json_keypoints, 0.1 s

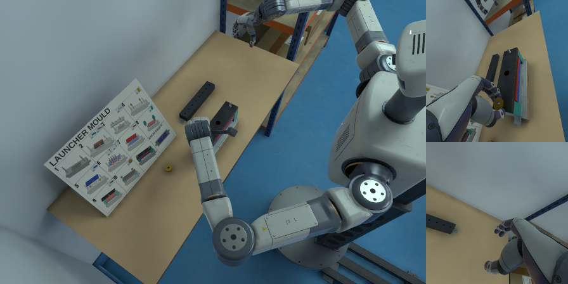R 569 -360 243, 0 0 -100, 91 -42 0, 67, tips 15 6 124, 24 88 125, 7 88 125, -10 40 66, -21 39 60. L 563 87 140, 0 1 -100, -42 91 1, 20, tips 16 -29 124, 24 -64 125, 6 -63 125, -10 -42 56, -22 -42 51. Base. Camera 324 591 1045, 19 -48 -86, -93 -37 0
{"right": {"points": [569.7, -360.0, 362.6, 530.0, -342.1, 242.7, 608.9, -378.3, 242.6], "thumb": [15.0, 5.9, 124.4], "index": [24.1, 87.7, 125.2], "middle": [6.5, 87.7, 125.5], "ring": [-9.6, 40.2, 65.8], "little": [-20.9, 38.7, 59.7]}, "left": {"points": [562.7, 86.1, 260.0, 554.5, 105.2, 140.1, 571.4, 68.7, 139.9], "thumb": [15.6, -28.5, 123.8], "index": [23.7, -64.3, 125.3], "middle": [6.1, -63.1, 124.8], "ring": [-10.0, -42.0, 56.1], "little": [-22.0, -42.2, 50.8]}, "base": [0.0, 0.0, 0.000]}

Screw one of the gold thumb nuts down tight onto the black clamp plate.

{"right": {"points": [569.6, -360.5, 362.2, 529.9, -342.6, 242.3, 608.8, -378.7, 242.2], "thumb": [15.0, 6.0, 124.4], "index": [24.1, 87.8, 125.1], "ring": [-9.7, 40.2, 65.7], "little": [-20.6, 38.7, 59.8]}, "left": {"points": [561.6, 85.9, 259.9, 558.8, 99.1, 140.0, 565.1, 74.2, 139.8], "thumb": [17.6, -51.5, 115.8], "index": [21.7, -50.3, 120.3], "middle": [6.1, -53.1, 119.8], "ring": [-10.0, -43.0, 55.1], "little": [-21.6, -42.2, 50.7]}, "base": [0.1, 0.0, 0.000]}
